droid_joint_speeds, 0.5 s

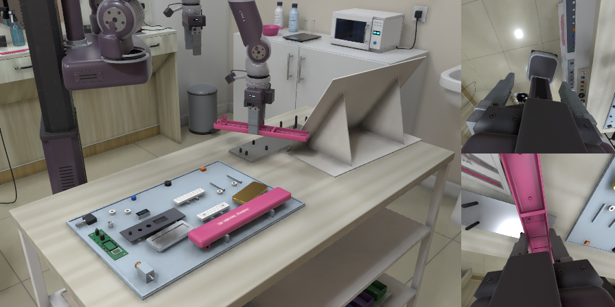R joints 24 28 43 88 0 21 16, 396 -338 96, 0 0 -100, -65 -76 0, 45. L joints -16 8 19 125 0 28 17, 333 108 236, 0 0 -100, 0 -100 0, 94. Torso joints 818. Base. Camera -70 -1414 572, 30 85 -43, 94 -34 0

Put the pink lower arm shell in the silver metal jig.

[-0.17, 0.16, -0.11, -0.21, 0.01, 0.15, -0.56, 0.63, 0.00, 0.00, 0.00, 0.00, 0.00, 0.00, 0.00, 0.00, 0.000, 0.000, 0.000, 0.000]
